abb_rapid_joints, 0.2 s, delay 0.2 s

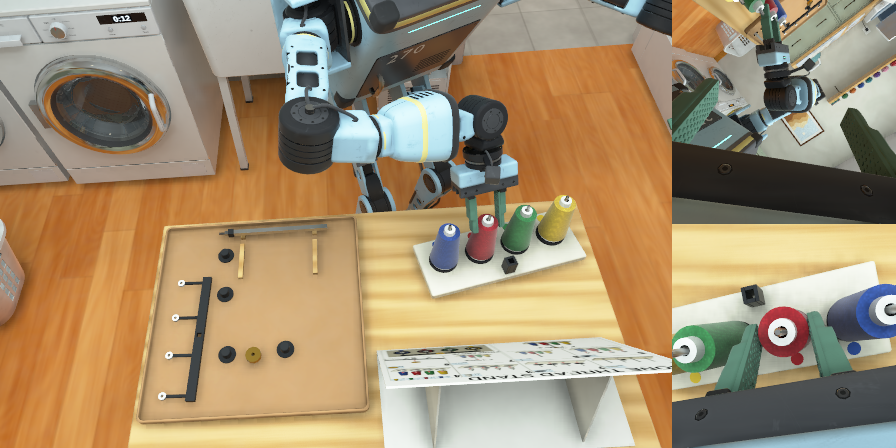R joints 128 30 -103 115 -116 84 101, 532 -116 121, 49 -11 -86, -21 -98 0, 41. L joints 116 28 -57 41 135 -104 52, 616 184 317, -27 -89 -38, 50 -46 73, 110. Torso joints 382. Base. Camera 954 -587 1008, -52 20 -83, 44 89 -6
T_ROB_R: MoveAbsJ [128.3,29.6,-102.7,115.1,-116.1,84.1,100.8], vmax, fine, tool0;
T_ROB_R: g_MoveTo 41.3;
T_ROB_L: MoveAbsJ [115.9,27.7,-57.0,41.1,134.6,-104.4,51.7], vmax, fine, tool0;
T_ROB_L: g_MoveTo 110.0;
Set_torso [381.6];
Set_base [0.0,0.0,0.0];

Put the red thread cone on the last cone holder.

T_ROB_R: MoveAbsJ [128.3,29.9,-102.5,115.0,-115.7,83.6,99.9], vmax, fine, tool0;
T_ROB_R: g_MoveTo 55.3;
Set_base [-0.1,0.2,0.0];
